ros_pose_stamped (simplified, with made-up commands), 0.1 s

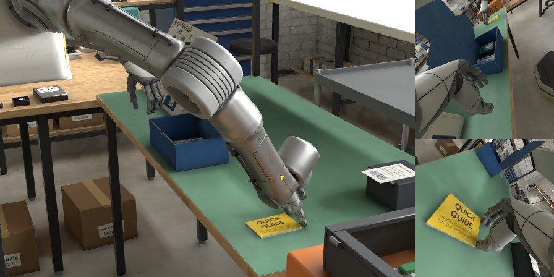R 567 -348 798, 36 2 -93, 13 99 7, 43, tips 14 21 134, 26 81 135, 7 81 135, -11 43 71. L 425 374 864, 0 0 -100, -49 87 0, 49, tips 13 -18 134, 25 -83 135, 7 -83 135, -11 -84 131. Base. Camera -110 -1514 1477, 35 87 -35, 93 -37 -2
right_pose: {position: {x: 0.5672, y: -0.3478, z: 0.7977}, orientation: {x: 0.070, y: 0.981, z: 0.025, w: 0.181}}
right_gripper: {position: 0.0431}
right_thumb: {thumb_x: 0.0137, thumb_y: 0.0214, thumb_z: 0.1345}
right_index: {index_x: 0.0259, index_y: 0.0808, index_z: 0.1355}
right_middle: {middle_x: 0.0067, middle_y: 0.0806, middle_z: 0.1355}
right_ring: {ring_x: -0.0107, ring_y: 0.0434, ring_z: 0.0715}
left_pose: {position: {x: 0.4254, y: 0.3741, z: 0.8639}, orientation: {x: -0.255, y: 0.967, z: -0.001, w: 0.000}}
left_gripper: {position: 0.0490}
left_thumb: {thumb_x: 0.0132, thumb_y: -0.0180, thumb_z: 0.1342}
left_index: {index_x: 0.0253, index_y: -0.0830, index_z: 0.1352}
left_middle: {middle_x: 0.0065, middle_y: -0.0832, middle_z: 0.1355}
left_ring: {ring_x: -0.0114, ring_y: -0.0839, ring_z: 0.1311}
base: {forward: 0.0000, left: 0.0000, turn_left: 0.000}

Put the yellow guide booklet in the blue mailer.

right_pose: {position: {x: 0.5230, y: -0.3473, z: 0.7930}, orientation: {x: 0.074, y: 0.981, z: 0.029, w: 0.175}}
right_gripper: {position: 0.0435}
right_thumb: {thumb_x: 0.0135, thumb_y: 0.0206, thumb_z: 0.1340}
right_index: {index_x: 0.0254, index_y: 0.0808, index_z: 0.1355}
right_middle: {middle_x: 0.0066, middle_y: 0.0806, middle_z: 0.1355}
right_ring: {ring_x: -0.0104, ring_y: 0.0434, ring_z: 0.0718}
left_pose: {position: {x: 0.4255, y: 0.3740, z: 0.8640}, orientation: {x: -0.255, y: 0.967, z: 0.000, w: 0.000}}
left_gripper: {position: 0.0492}
left_thumb: {thumb_x: 0.0137, thumb_y: -0.0177, thumb_z: 0.1342}
left_index: {index_x: 0.0253, index_y: -0.0831, index_z: 0.1352}
left_middle: {middle_x: 0.0065, middle_y: -0.0833, middle_z: 0.1355}
base: {forward: 0.0000, left: 0.0001, turn_left: 0.000}
